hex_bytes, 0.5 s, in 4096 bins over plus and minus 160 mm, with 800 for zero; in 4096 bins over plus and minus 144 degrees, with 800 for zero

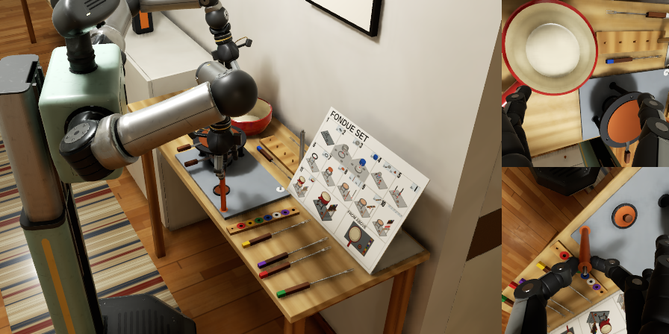R -89 978 1328, 0 100 0, 17 0 99, 9, tips 0 -15 144, 23 86 142, 0 12 146, -23 80 145. L -55 931 1781, 27 94 -19, 35 -28 -89, 126, tips 0 75 145, 23 -102 129, 0 -74 147, -23 -99 132. Base. Camera 1135, 0 59 81, 100 1 0

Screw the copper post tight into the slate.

8008017F2800800800E638007078678008008008009588AE8008008008959F389D80F7F578734F80073A8098008008008008DE800800800800800800800
